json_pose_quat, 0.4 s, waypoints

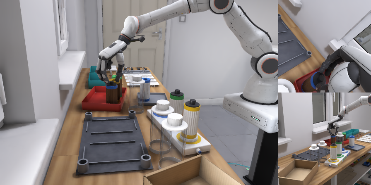R 719 -319 160, 0 0 -100, 99 13 0, 35, tips 22 36 177, 34 92 179, 9 92 178, -14 57 94, -30 55 84. Base. Camera 1004 760 484, -35 -87 -33, -93 37 3
{"arm": {"position": [0.719, -0.319, 0.160], "rotation": [0.002, -0.660, -0.751, 0.001], "gripper": 0.035, "thumb": [0.022, 0.036, 0.177], "index": [0.034, 0.092, 0.179], "middle": [0.009, 0.092, 0.178], "ring": [-0.014, 0.057, 0.094], "little": [-0.030, 0.055, 0.084]}, "base": [0.000, 0.000, 0.000]}

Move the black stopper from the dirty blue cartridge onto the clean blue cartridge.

{"arm": {"position": [0.719, -0.319, 0.159], "rotation": [0.004, -0.660, -0.751, -0.002], "gripper": 0.018, "thumb": [0.022, 0.044, 0.177], "index": [0.034, 0.080, 0.179], "middle": [0.009, 0.082, 0.178], "ring": [-0.014, 0.057, 0.093]}, "base": [0.001, -0.001, 0.000]}
